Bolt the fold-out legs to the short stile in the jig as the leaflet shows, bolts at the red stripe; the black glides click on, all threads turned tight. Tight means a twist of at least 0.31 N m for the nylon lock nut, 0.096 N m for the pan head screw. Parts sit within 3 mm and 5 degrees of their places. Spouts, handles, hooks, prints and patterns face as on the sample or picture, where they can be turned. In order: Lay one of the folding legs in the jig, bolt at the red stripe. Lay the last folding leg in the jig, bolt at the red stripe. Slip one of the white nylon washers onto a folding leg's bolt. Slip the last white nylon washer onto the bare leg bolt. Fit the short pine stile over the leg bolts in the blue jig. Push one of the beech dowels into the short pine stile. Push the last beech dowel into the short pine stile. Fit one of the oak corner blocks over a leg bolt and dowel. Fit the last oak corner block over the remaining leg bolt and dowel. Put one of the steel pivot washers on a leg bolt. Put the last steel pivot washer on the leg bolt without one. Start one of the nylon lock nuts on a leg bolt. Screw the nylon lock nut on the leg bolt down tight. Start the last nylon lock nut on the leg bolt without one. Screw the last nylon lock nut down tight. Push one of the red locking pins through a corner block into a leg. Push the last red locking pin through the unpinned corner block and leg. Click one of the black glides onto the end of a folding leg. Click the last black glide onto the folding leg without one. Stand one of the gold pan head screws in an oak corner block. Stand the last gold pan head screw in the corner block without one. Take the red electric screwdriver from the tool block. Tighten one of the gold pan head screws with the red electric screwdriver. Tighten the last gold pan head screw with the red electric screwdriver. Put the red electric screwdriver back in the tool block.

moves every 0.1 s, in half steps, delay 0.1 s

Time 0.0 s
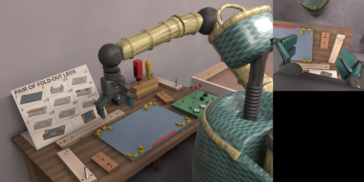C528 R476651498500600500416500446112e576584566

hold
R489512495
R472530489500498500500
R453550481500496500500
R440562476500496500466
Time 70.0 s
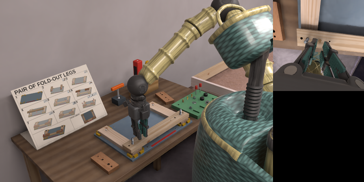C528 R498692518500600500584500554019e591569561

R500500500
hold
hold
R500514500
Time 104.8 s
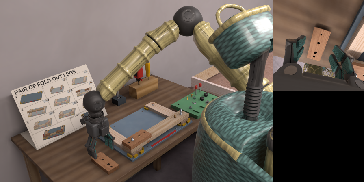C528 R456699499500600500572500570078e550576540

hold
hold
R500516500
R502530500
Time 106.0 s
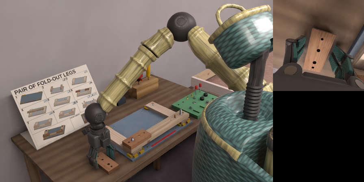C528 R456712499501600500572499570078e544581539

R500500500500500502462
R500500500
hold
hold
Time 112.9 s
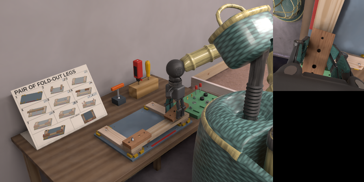C528 R541695565499600500431500572058e655603586

hold
R502494498495500505500
R504490501491500510500
R503486503486500517500
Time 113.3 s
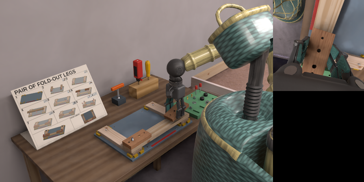C528 R541694565496600497431500572058e659604586

R502484500481500520500
R502486500481500518500
R502488500484500517500
R500490500487500513500
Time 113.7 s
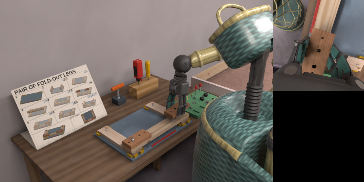C528 R542691566483597484431500572058e670612585

R500492502491500510500
hold
R500498500
R498498498
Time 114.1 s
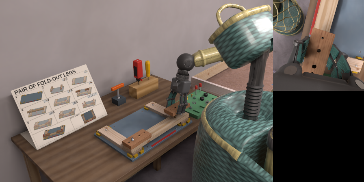C528 R542690566478595480431499572058e673614585

hold
hold
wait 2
R498504498
R498508498498500500500
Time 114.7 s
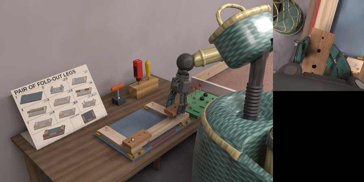C528 R542691566478596480431499572058e673614585

R498508498
R500508500
R500508498
R500508498
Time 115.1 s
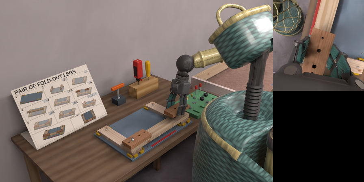C528 R541693566478595479431500572058e672615585

R498510500
R498510500
R500510500
R500506500
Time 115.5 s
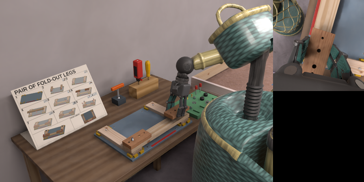C528 R541695566478595479431500572058e672616586

hold
hold
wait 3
R500502500
R500506498
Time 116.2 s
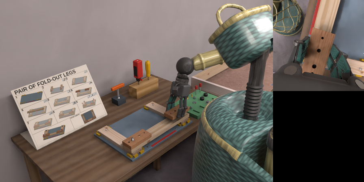C528 R541695566478595479431500572058e672616586

R498508498
R498506500
R498508500
R500510500
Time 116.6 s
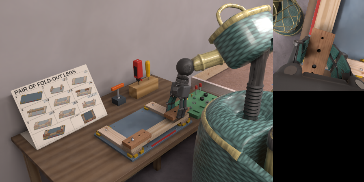C528 R541696566478595479431500572058e672616586

R500512500
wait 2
R500506500
R500500500
R500496500
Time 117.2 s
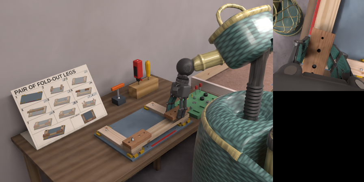C528 R541696566478595479431500572058e672616586

R500494500
hold
R498496498
hold
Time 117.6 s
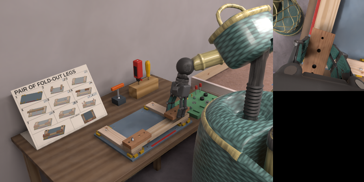C528 R541696566478595479431500572058e672616586

hold
R500488500
R500478500
R498476500502498500500
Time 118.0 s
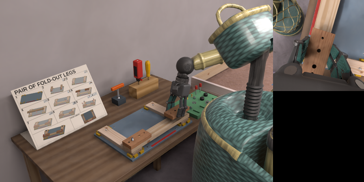C528 R541693566478595479431500572058e672615585

R495482495
R483488484
R471494473
R459498462
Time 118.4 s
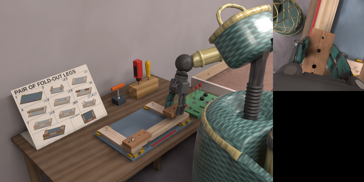C528 R538691563478596480430499572058e669612586

R453504456
R449510454
R451516454e435492514
R465520465e452500512
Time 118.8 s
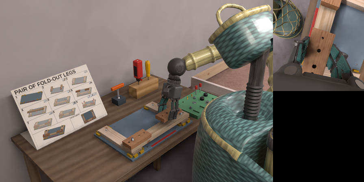C528 R528693553479596480430500572058e655609588

R482522481e472506508
R494520492
R500516500
R503508503
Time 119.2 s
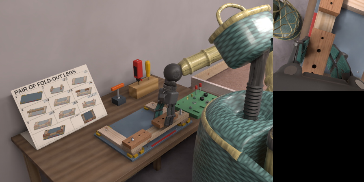C528 R525697550478595480430499572058e651610590

R505502503
R505498503
R503498503
R503498503
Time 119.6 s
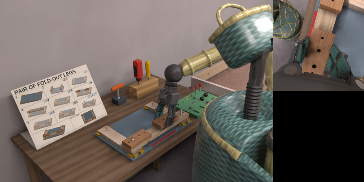C528 R526697551478595479430499572058e652610590

R503500503
R503500503
hold
hold
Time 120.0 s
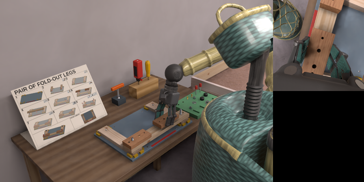C528 R527697552478595480430499572058e653610590

hold
R498494500
R498486498
R498478498
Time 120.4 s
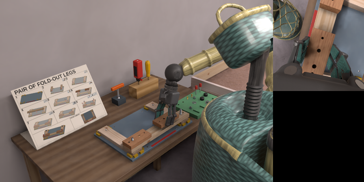C528 R527696552478595479430499572058e653610589

R504474501
R515476514
R527478525
R537484535498502500500
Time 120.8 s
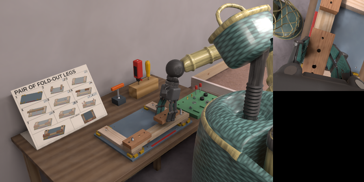C528 R530691554478595480430499572058e658609588

R544490541
R544496543500500498500
R541500538
R529504527
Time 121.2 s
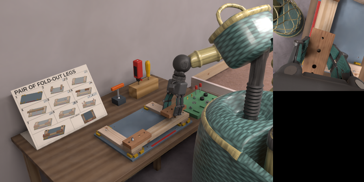C528 R539690563478595479431500572058e670613586

R519506517
R508504508
hold
R498500500
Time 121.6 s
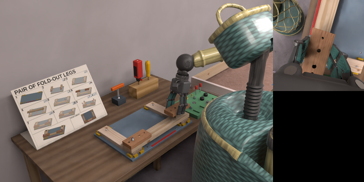C528 R541691566479596479431500572058e672614585

hold
hold
R500502500
R500506500
R498508498
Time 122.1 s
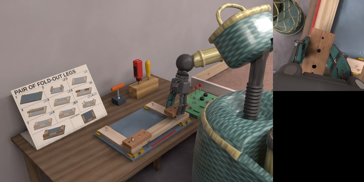C528 R541692566479596479431500572058e672614585

R498508498
R500510500
R500510500
R500510500
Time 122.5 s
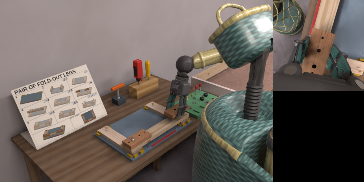C528 R541694566479596479431500572058e672615586

R498508500
hold
hold
hold
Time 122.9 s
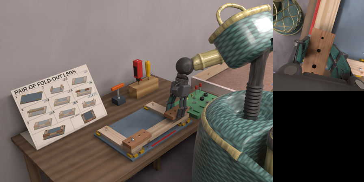C528 R541695566479596479431500572058e671615586

hold
R500500500
hold
R500502498500502502500
R500504498
R500506500
R500508500
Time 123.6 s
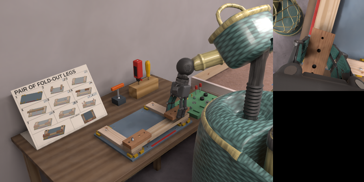C528 R541696566478595479431500573058e672616586

R500510500
R500512498
R500514500
R500512500500500498500
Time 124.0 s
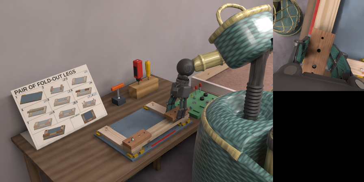C528 R541697566477595480431499573058e672616586

hold
hold
R500506498
R500502498500500498512
hold
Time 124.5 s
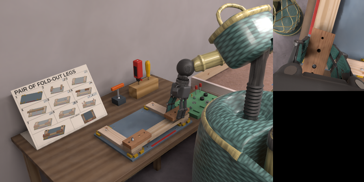C528 R541697566478595480431499573058e672616586

hold
hold
hold
hold
R498490500505500495500
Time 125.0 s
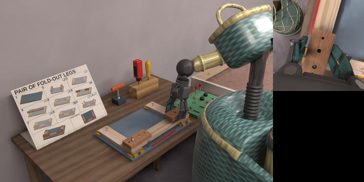C528 R542698566478596480431500573070e672616586

R498480498510500490500
R497472497516500485500
R497470497519500480500
R497472497520500476500
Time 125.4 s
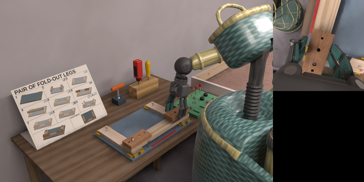C528 R541693565486598488431499573070e665607585

R498478498519500478460e446454496
R500488498513500487500e466476498
R500496500506500493500e484488500
R500508500
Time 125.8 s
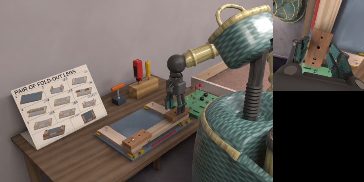C528 R541689565499600500431499573039e657601585

R498516500
R500520500
R500518500
R500524498
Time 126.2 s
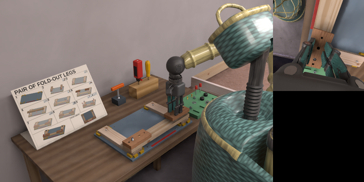C528 R541691565499600500431500573030e656601585

R500532500
R500536500
R500536498
R500536498
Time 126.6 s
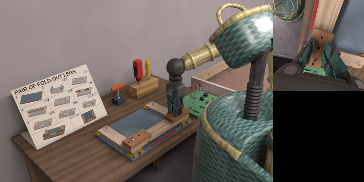C528 R541695565499600500431499573030e655602586

R500540498
hold
R500540500
hold
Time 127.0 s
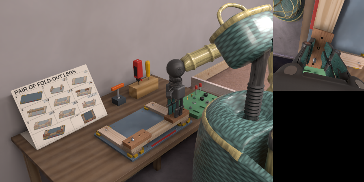C528 R541695565499600501431499573030e655602586

hold
R500512498
R502484500498500502500
R511456515491504510500
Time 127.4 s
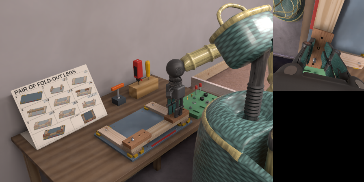C528 R541695565500600500431500573030e655602586

R523436532483508519503
R539454556478510526500
R545482574477510528500
R551502581477512530500
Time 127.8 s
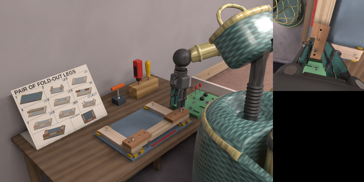C528 R547685574486598488436500577033e677611582

R552510579477512530500
R552518579479512530500
R548522579481512530500
R548524579481512530500
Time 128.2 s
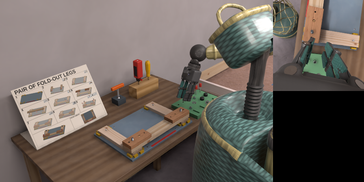C528 R558687592463589474443500582033e697628576

R548526577481512530500
R545532572483512531500
R540536567486510527500
R530536548490508518500
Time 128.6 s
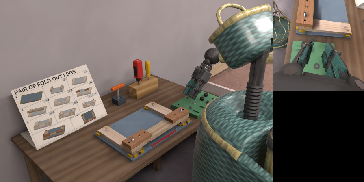C528 R568694608442574467450500587033e708640571

R516532528496504509500
R506518512
hold
hold
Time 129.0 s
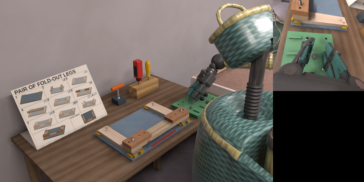C528 R571699614437569465452500588033e709642570

hold
hold
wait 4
R500508498
R502518498
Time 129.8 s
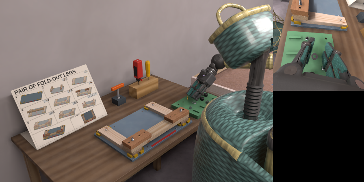C528 R571699614437570466452500588033e709642570

R502522498
R500520498
R498514498
R498508498
